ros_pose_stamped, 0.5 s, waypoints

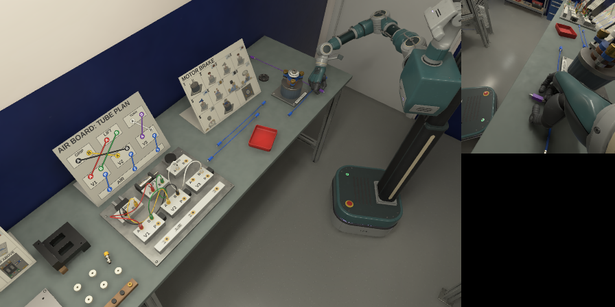R 409 -217 816, -32 20 -93, 54 84 0, 16, tips 17 25 106, 17 69 108, 6 43 74, -10 41 66, -21 39 59. Base. Camera 686 1272 2100, 9 -61 -79, -99 -15 0
pose: {position: {x: 0.4094, y: -0.2172, z: 0.8162}, orientation: {x: -0.275, y: -0.942, z: -0.052, w: 0.183}}
gripper: {position: 0.0163}
thumb: {thumb_x: 0.0169, thumb_y: 0.0249, thumb_z: 0.1061}
index: {index_x: 0.0174, index_y: 0.0692, index_z: 0.1076}
middle: {middle_x: 0.0064, middle_y: 0.0432, middle_z: 0.0739}
ring: {ring_x: -0.0100, ring_y: 0.0406, ring_z: 0.0664}
little: {little_x: -0.0210, little_y: 0.0394, little_z: 0.0594}
base: {forward: 0.0000, left: 0.0000, turn_left: 0.000}

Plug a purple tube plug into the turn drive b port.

pose: {position: {x: 0.4093, y: -0.2175, z: 0.8156}, orientation: {x: -0.275, y: -0.942, z: -0.052, w: 0.183}}
gripper: {position: 0.0075}
thumb: {thumb_x: 0.0169, thumb_y: 0.0300, thumb_z: 0.1062}
index: {index_x: 0.0184, index_y: 0.0608, index_z: 0.1076}
middle: {middle_x: 0.0065, middle_y: 0.0432, middle_z: 0.0740}
ring: {ring_x: -0.0101, ring_y: 0.0407, ring_z: 0.0659}
little: {little_x: -0.0214, little_y: 0.0394, little_z: 0.0587}
base: {forward: 0.0001, left: 0.0001, turn_left: 0.000}
